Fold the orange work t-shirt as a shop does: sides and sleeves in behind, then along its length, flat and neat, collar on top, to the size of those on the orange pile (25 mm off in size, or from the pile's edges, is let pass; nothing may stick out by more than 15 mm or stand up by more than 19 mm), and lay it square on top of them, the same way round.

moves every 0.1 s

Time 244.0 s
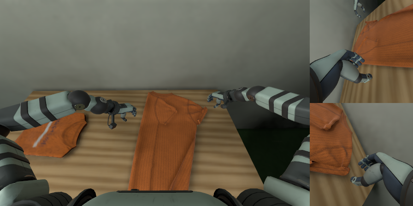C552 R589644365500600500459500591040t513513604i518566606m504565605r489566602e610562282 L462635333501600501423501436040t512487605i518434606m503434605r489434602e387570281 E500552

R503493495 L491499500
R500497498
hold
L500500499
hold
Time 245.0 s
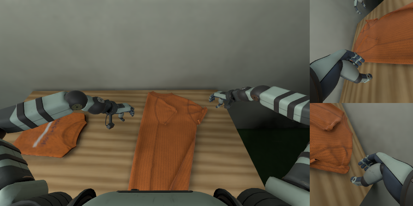C552 R590642364500600500457500590040t513513604i518566606m504565605r489566602e611561280 L460635333500600500424501435040t512487605i518434606m503434605r489434602e386570280 E500552

hold
hold
R496503497500496500500
R493506495500493500500
R491510493500491500500
R489512492500488500500
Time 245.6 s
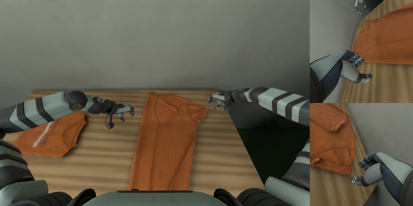C552 R588645362500600500449500586040t513513604i518566606m504565605r489566602e611562281 L460635333500600500424501435040t512487605i518434606m503434605r489434602e386570280 E500552

R489513492500486500500
R489514492500486500500
R489515492500486500500
R491515493500485500500
R492514494500485500500
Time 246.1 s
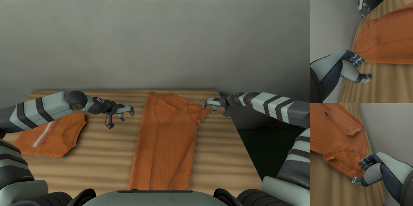C552 R583653358500600500428500569040t513513604i518566606m504565605r489566602e608565285 L460635333500600500424501435040t512487605i518434606m503434605r489434602e386570280 E500552

R493514495500486500500
R495514496500487501500
R497514497500488501500
R498514498500493500500
R498514498
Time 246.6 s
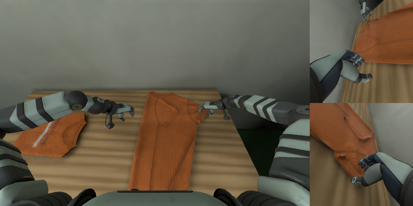C552 R580662357500600500415500552040t513513604i518566606m504565605r489566602e604570290 L460635333500600500424501435040t512487605i518434606m503434605r489434602e386570280 E500552

R499513498
R499511498
R499509499
R500507499
R501503498
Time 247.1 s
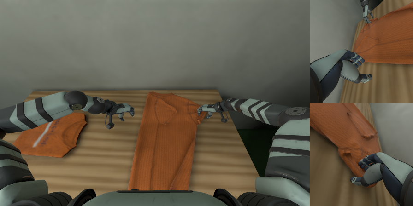C552 R580668357500600500415500552040t513513604i518566606m504565605r489566602e603575291 L460635333500600500424501435040t512487605i518434606m503434605r489434602e386570280 E500552

R503500497
R506499495
R508499494
R508499493e505503495
R508499493
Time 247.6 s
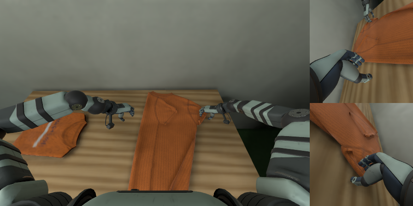C552 R583668355500600500415500552040t513513604i518566606m504565605r489566602e605575289 L460635333500600500424501435040t512487605i518434606m503434605r489434602e386570280 E500552

R509499494
R509499493
R509499493
R509499493
R509499493
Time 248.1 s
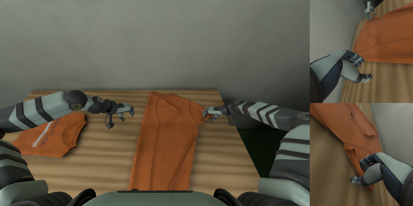C552 R588667352500600500415500552040t513513604i518566606m504566605r489566602e608574286 L460634333500600500424501435040t512487605i518434606m503434605r489434602e386570280 E500552

R509500493
R509500493m499500500
R509499493
R509499493i500499499
R509499493
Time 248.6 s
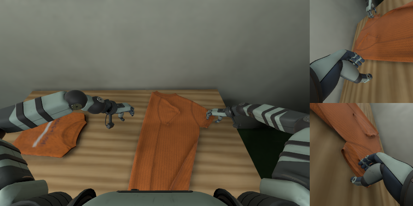C552 R593667349500600500415500552041t513513604i518566606m503566605r489566602e610574284 L460635333500600500424501435040t512487605i518434606m503434605r489434602e386570280 E500552

R509499494m501500500
R508499494
R507499494i500500501
R507499494
R506499495
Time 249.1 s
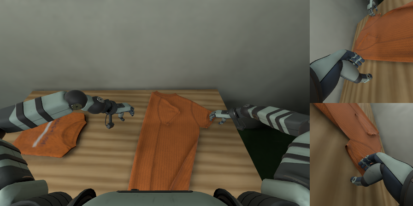C552 R598668346500600500415500552040t513513604i518566606m504566605r489566602e612574282 L460634333500600500424501435040t512487605i518434606m503434605r489434602e386570280 E500552

R505498496
R505493497
R504487498
R504483499
R504480499
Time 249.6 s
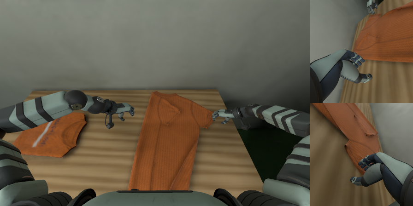C552 R601663345500600500415500552040t513513604i518565606m504566605r489566602e613571280 L460634333500600500424501435040t512487605i518434606m503434605r489434602e386570280 E500552

R502481500502497499500
R500483503505493498500
R499484508506491497500
R499486513506490497500
R498488517506490497500
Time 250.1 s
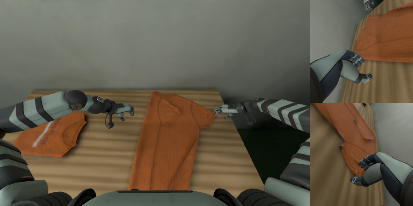C552 R602654349503600508409499541040t513513604i518565606m504566605r489566602e612566280 L460634333500600500424501435040t512487605i518434606m503434605r489434602e386570280 E500552

R496492518506491497500
R496494517505493498500
R496496513504495499500
R498498507502497499500
R499499501
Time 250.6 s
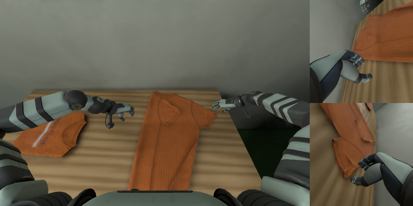C552 R600652357505599516405500530040t513513604i518565606m504566605r489566602e608567285 L460635333500600500424501435040t512487605i518434606m503434605r489434602e386570280 E500552

hold
hold
R500505500t500502500i500497500m500498500r500498500
R501511502499499501500t500501500i500498500m500499500r500497500
R501516503497498502500t501512498i500493498m500497499
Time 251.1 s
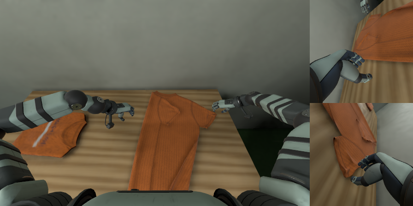C552 R601655358504599515404499529037t513514604i518563606m504565605r489564602e607570287 L460634333500600501424501435040t512487605i518434606m503434605r489434602e386570280 E500552

R502519503497498502500t500501500i500499500m500499500r500499500
R502520503497497502500t500503500i500497500m500499500r500499500
R502518503497497502500t499497501i500502501m500498501
R501515502497497502500i500501500m500498500
R500512500497498502500
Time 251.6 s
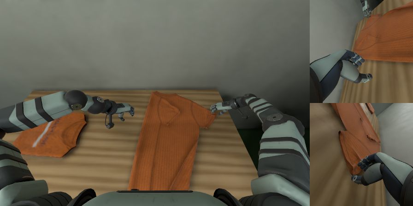C552 R602665360499600509403497524032t512517605i518562605m504562605r490562602e600586293 L460634333500600500424501435040t512487605i518434606m503434605r489434602e386570280 E500552

R499510499
R499508498
R499505498500500500500
R498503498
hold
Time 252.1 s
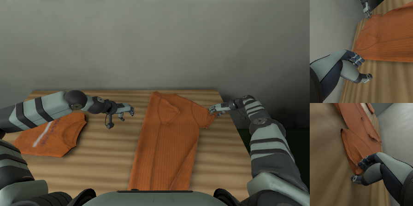C552 R602668361498600508403496523033t512516605i518562605m504562605r490562602e596595295 L460634333501600501424501435040t512487605i518434606m503434605r489434602e386570280 E500552

R499504498
hold
hold
R498504498t500502500i500499500m500499500r500498500
R496504498t500505500i500495500m500495500r500495500
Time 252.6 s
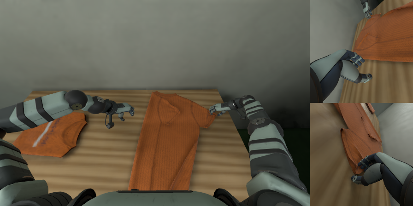C552 R602668361498600508403497523033t513516605i518562605m504561605r490562602e595596295 L460635333501600501424501435040t512487605i518434606m503434605r489434602e386570281 E500552

R496504498r500495500
R495504498i500495500m500495500r500495500
R495504498t500507500i500495500m500495500r500495500
R496504498i500495500m500495500r500495500
R496504498t501508499i500495500m500495500r500495500
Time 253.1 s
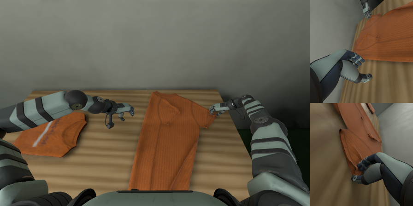C552 R601668361499600508403497523024t512517605i518554605m504553605r490553602e596594295 L460635333501600501424501435040t512487605i518434606m503434605r489434602e386570281 E500552

R495504499t501509499i500495500m500495500r500495500
R495504498t501509499i500495500m500495500r500495500
R496504498i500495500m500495500r500495500
R497504498t500506500i500496500m500495500r500495500
R497504498t500505500i500496500m500495500r500495500
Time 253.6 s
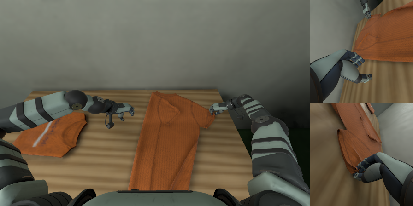C552 R599668362498600508403496523008t512525605i518546605m504546605r489546602e596593295 L460635333501600501424501435040t512487605i518434606m503434605r489434602e386570281 E500552

Rt500506500i500496500m500495500r500495500
Rt500507499i500496500m500495500r500494500
Rt500508499i500496500m500495500
Rt500508499i500495499
Rt500505499i500499500m500499500
